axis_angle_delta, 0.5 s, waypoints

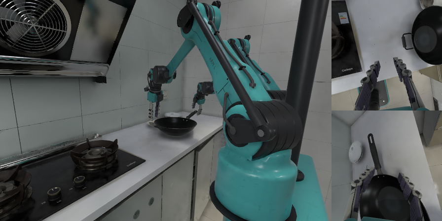R 598 -710 177, 39 -47 -79, -76 33 -57, 70. L 630 -208 215, 23 -22 -95, 1 -97 23, 42. Camera -8 559 458, 57 -79 -20, -81 -59 2

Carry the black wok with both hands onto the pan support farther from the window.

right position: 5.8 -7.3 -3.8; rotation: -0.56 -0.10 0.82 26.3
left position: 4.1 -10.2 -5.4; rotation: -0.71 -0.69 0.11 9.5
